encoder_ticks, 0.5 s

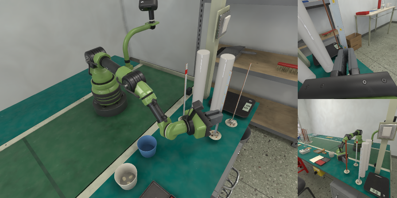R joints 6 88 47 85 85 17, 511 104 882, 54 84 0, 84 -54 0, 9. Camera 627 -333 1313, -55 55 -63, 75 65 -9
2120,3053,2587,3015,3016,2236,9

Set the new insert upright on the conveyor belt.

2175,2948,2837,2901,3154,2057,0
